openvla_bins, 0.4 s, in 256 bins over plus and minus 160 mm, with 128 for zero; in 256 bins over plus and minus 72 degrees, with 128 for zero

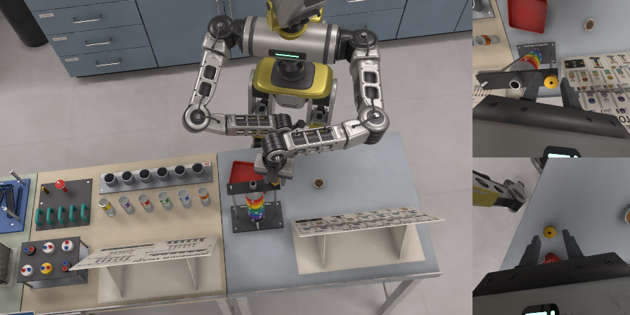R 170 -9 1799, 8 48 88, 76 54 -36, 44. L 118 70 1483, 8 47 88, 97 16 -18, 38. Base. Camera 1625, -8 -48 -88

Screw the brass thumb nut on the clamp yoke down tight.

128 128 128 128 128 128 102 128 128 128 120 88 54 89 128 128 128
